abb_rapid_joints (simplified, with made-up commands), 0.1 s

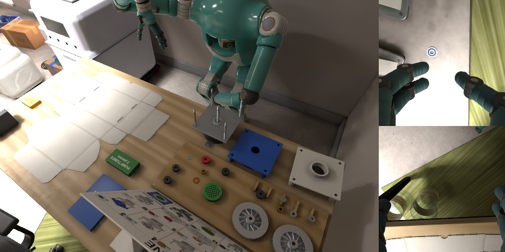R joints 121 80 -42 118 115 -115 -15, 438 -220 857, 0 0 -100, 0 100 0, 126, tips 0 -75 146, 12 74 147, -12 74 147. L joints 76 18 -110 81 32 -57 -51, 225 18 199, 0 -1 -100, 96 27 0, 32, tips 0 25 145, 12 -24 147, -12 -24 147. Torso joints 193. Base. Camera 1143 503 1406, -51 -40 -77, -55 83 -7
T_ROB_R: MoveAbsJ [121.3,79.9,-41.8,118.3,114.9,-115.0,-15.3], v10, fine, tool0;
T_ROB_R: g_MoveTo 126.1;
T_ROB_R: Set_thumb [0.0,-74.9,145.6];
T_ROB_R: Set_index [11.5,73.6,146.7];
T_ROB_R: Set_middle [-11.5,73.6,146.7];
T_ROB_L: MoveAbsJ [76.1,18.3,-110.1,81.4,32.2,-57.1,-51.2], v10, fine, tool0;
T_ROB_L: g_MoveTo 32.1;
T_ROB_L: Set_thumb [0.0,25.2,145.2];
T_ROB_L: Set_index [11.5,-24.1,146.8];
T_ROB_L: Set_middle [-11.5,-23.9,146.7];
Set_torso [192.5];
Set_base [0.0,0.0,0.0];

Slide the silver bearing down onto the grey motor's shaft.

T_ROB_L: MoveAbsJ [73.6,15.8,-110.6,76.4,31.0,-55.1,-51.5], v200, fine, tool0;
T_ROB_L: g_MoveTo 32.2;
T_ROB_L: Set_thumb [0.0,25.3,145.2];
T_ROB_L: Set_index [11.5,-24.2,146.7];
T_ROB_L: Set_middle [-11.5,-24.0,146.7];
Set_base [0.1,0.1,0.0];
